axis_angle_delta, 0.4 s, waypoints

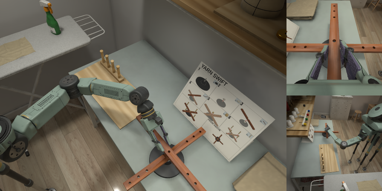R 670 -443 125, -18 -75 -64, -97 24 0, 33. Base. Camera 322 -614 983, 46 39 -80, 65 -76 0

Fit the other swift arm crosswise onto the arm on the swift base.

position: 0.0 0.0 -0.8; rotation: -0.60 -0.70 0.39 0.2; gripper: 0.0
base: 0.0 0.0 0.0
